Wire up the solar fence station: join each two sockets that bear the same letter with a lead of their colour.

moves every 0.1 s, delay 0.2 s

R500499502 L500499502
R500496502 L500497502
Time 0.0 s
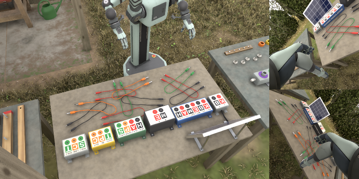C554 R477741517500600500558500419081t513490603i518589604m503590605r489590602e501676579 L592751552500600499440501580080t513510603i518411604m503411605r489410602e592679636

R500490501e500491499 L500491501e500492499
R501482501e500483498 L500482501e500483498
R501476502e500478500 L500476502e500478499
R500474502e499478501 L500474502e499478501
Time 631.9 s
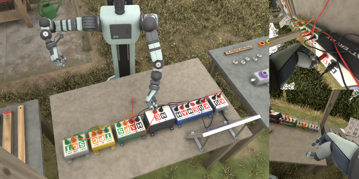C554 R385748477554584496493500400014t513521604i513558605m505536562r491533556e349738555 L528773408546564438588480544000t510471605i514456606m506463555r492466549e521685491

L510526505
L511524504
L510518503
L507511501r500499499
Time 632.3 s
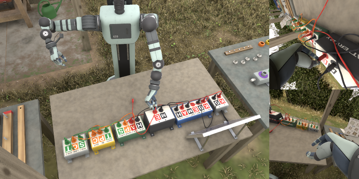C554 R385748477554584496493500400014t513521604i513558605m505536562r491533556e349738555 L528774409545563437588481544000t509471605i514457605m506462553r492465547e521686491

L505505500
L504499499
L504498499t504481493i503518492
Lt503487496i502512496m500500501r500500501
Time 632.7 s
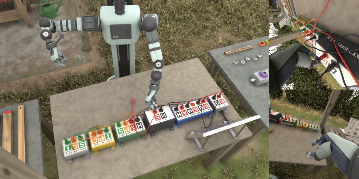C554 R386748476554584496493500400014t513521604i513558605m505536562r491533556e349738555 L528773408546566440587479544000t511471605i514457605m506462553r492464547e520684492

hold
Lt502486495i502514494m500501502r500500502
L503500501t502485495i503515494
R502500501500499500500 Li503516494
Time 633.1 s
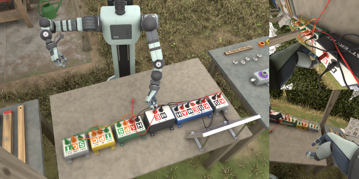C554 R386748476554584496493500400014t513521604i513558605m505536562r491533556e349738555 L528773408546566441587479544000t512471605i514456606m506463554r492464548e520684492

R500507498500493498500 Lt502490497i502509497m500500502r500501502
R499515495500487497500e499494502 Lt501501499i500496500m500500505r500502505
R498519493500484496500e498488500 Lt501508500i499487500m500501506r500502506
R498519493500484496500e497487494 L502499502t500509500i498486499m500500506
R498518492501484496500e498486487 L499493507t500508500i498487499r500500503
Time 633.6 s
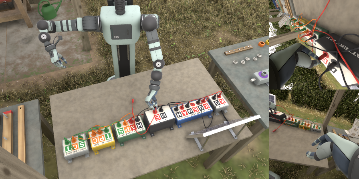C554 R385752475557582504506500400014t513521604i513558605m505536562r491533556e349736556 L529773408546566441587478544000t512472605i514454606m506463558r492466552e520684492

R497519493501484496500 L496485513t500503500i499495500
R497519494501484496500 L497478520502497502500i500499500
R497519494501485496500 L500478525504494504500i500501500e501476520
R498518493501485496500 L504480525507490505500i500501500e509477520
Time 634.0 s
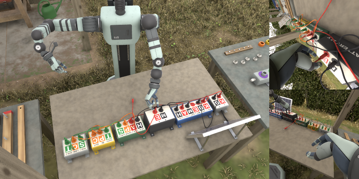C554 R384760471559579519530500405014t513521604i513558605m505536562r491533556e348730548 L528769412546566441587478544015t513479605i512441605m506463563r492466556e518678497

R500518493502484496500 L507484523509488507500i500501500
R500519493502483497500 L509487521509487509500
R499519492502483497500 L510488521509486509500
R498519493503484497500 L511489522509486509500
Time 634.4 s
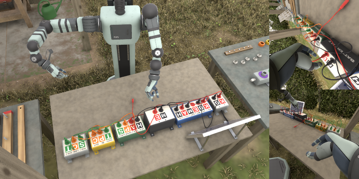C554 R383768469557574534551500414014t513521604i513558605m505536562r491533556e349724534 L530761422548576456581480555014t513479605i512442605m506463563r492466556e521669505

R498517494503486497500e520485449 L511489523508487510500
R499510497501491499500 L513490523508487510500e508491512
L514491523508486510500
L515492523507486510500
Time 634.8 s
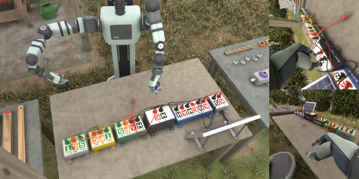C554 R381776465551570549569500428014t513521604i513558605m505536562r491533556e355719515 L534757432543587476571484568014t513479605i512442605m506463563r492466556e525664512

R501499502500500500500 L515492523506486511500
L516493522506487512500
L517494521506487512500
L517494522505487512500
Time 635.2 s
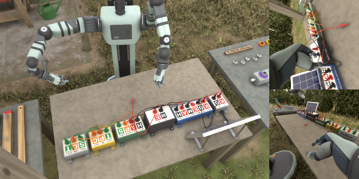C554 R381776466551571549570500429014t513521604i513558605m505536562r491533556e356718515 L540754442532595493558486580014t513479605i512442605m506463563r492466556e532660518

L517494523504487512500
L517494524504487512500
L518495524504487512500
L518496523503487512500
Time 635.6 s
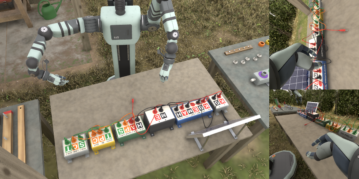C554 R381776465551571549570500429014t513521604i513558605m505536562r491533556e356718515 L546752451514599504543490590014t513479605i512442605m506463563r492466556e541658525

L518496523503487513500
L518496523502487513500e519500517
L519497523501487513500e507499510
L519497524501487513500e500499503
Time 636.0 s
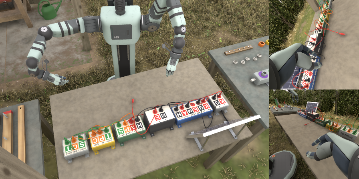C554 R381776465551571549570500428014t513521604i513558605m505536562r491533556e356718514 L553750461494599510527492596014t513479605i512442605m506463563r492466556e551657534

L519497524500487513500e500500501
L519497524499487513500e505502502
L520497524499488514500e509503503
L520498525498488514500e512504503
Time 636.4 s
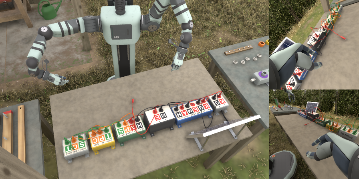C554 R381776465551571549570500428014t513521604i513558605m505536562r491533556e356718514 L560748471473596506509496600014t513479605i512442605m506463563r492466556e551657536

L520499525498487513500e514504504
L520499524497487513500e516505505
L518499521497489512500e517506504
L511500513498494507500e511505502
